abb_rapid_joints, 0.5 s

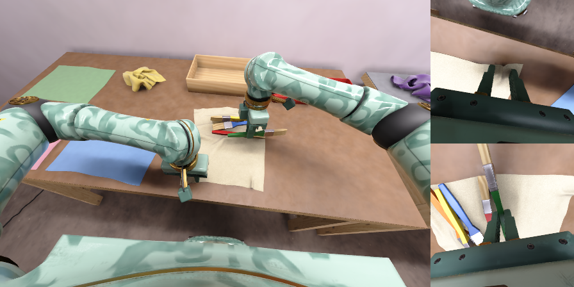R joints 83 24 -79 94 120 -121 13, 488 -93 57, -10 -2 -99, -99 -11 11, 10. L joints 81 31 -94 130 103 -110 134, 332 88 22, 0 0 -100, 2 100 0, 28. Torso joints 260. Base. Camera 169 4 480, 54 3 -84, 6 -100 0
T_ROB_R: MoveAbsJ [82.6,24.1,-78.6,93.6,120.2,-121.2,13.0], vmax, fine, tool0;
T_ROB_R: g_MoveTo 9.9;
T_ROB_L: MoveAbsJ [81.3,30.8,-94.1,130.3,103.1,-110.0,134.2], vmax, fine, tool0;
T_ROB_L: g_MoveTo 27.7;
Set_torso [259.6];
Set_base [0.0,0.0,0.0];

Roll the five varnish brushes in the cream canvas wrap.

T_ROB_R: MoveAbsJ [82.4,24.1,-78.6,93.4,119.9,-121.1,12.9], vmax, fine, tool0;
T_ROB_R: g_MoveTo 7.4;
T_ROB_L: MoveAbsJ [87.9,40.6,-89.1,135.6,114.1,-112.6,130.3], vmax, fine, tool0;
T_ROB_L: g_MoveTo 30.6;
Set_torso [260.9];
Set_base [0.1,0.0,0.0];
